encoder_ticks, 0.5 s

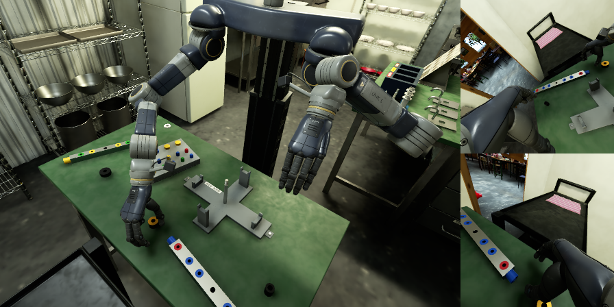R joints 28 55 -76 72 44 -49 48, 621 -42 902, -2 37 -93, 100 5 0, 56, tips 15 11 124, 23 82 125, 7 82 125, -10 40 67, -21 39 59. L joints 68 78 -60 125 67 -97 46, 417 248 1123, 0 0 -100, -100 0 0, 96, tips 15 12 123, 21 -106 124, 4 -106 125, -13 -107 122, -28 -104 102. Torso joints 630. Base. Camera 881 301 1527, -69 -33 -64, -48 88 6
2364,2678,1182,2864,2545,1490,2590,56,15,11,124,23,82,125,7,82,125,-10,40,67,-21,39,59,2823,2935,1365,3473,2814,941,2567,96,15,12,123,21,-106,124,4,-106,125,-13,-107,122,-28,-104,102,630,0,0,2048

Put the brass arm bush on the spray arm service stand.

2458,2643,1161,2961,2524,1457,2583,56,15,11,124,23,82,125,7,83,125,-10,40,67,-21,39,59,2823,2935,1365,3472,2814,941,2566,96,15,12,123,21,-106,124,4,-106,125,-13,-107,122,-28,-104,102,630,0,0,2048
